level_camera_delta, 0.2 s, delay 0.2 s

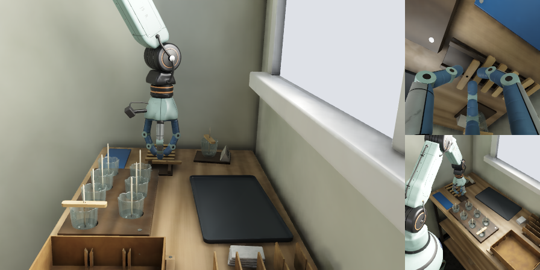R -99 342 1087, 0 100 0, -4 0 100, 25, tips 0 -27 147, 15 9 147, -15 8 147. Base. Camera 390, 1 26 97, 100 -4 0

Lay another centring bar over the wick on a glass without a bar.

R501515500500500500501i500500500m500500500
